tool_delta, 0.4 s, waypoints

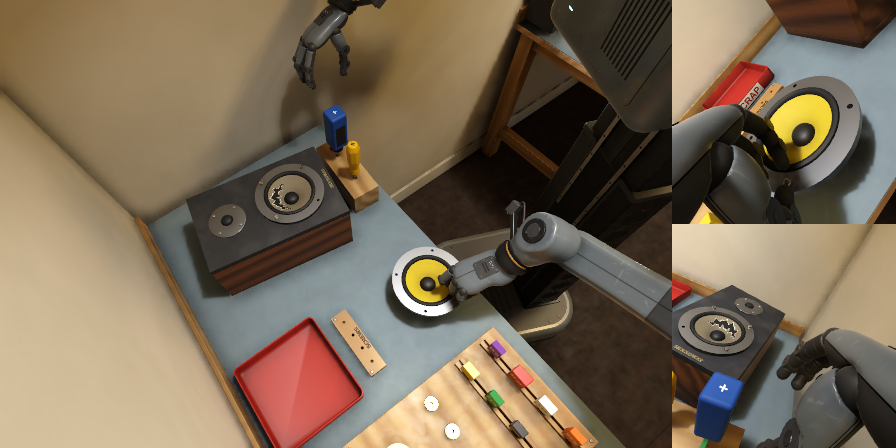R -77 655 737, 3 97 -25, -89 -9 -44, 64, tips 16 6 123, 27 87 125, 6 87 125, -16 88 121. L 194 847 305, 0 100 -1, 97 1 25, 6, tips 18 -31 107, 25 -62 109, 6 -44 74, -13 -40 66. Base. Camera 928, -7 87 48, 100 9 0

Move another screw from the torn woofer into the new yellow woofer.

R500500500500500500501t500500501i500500500m500500500r500500500 L575385425500500516501t500500500i500500500m500500501r500500501 B500500500
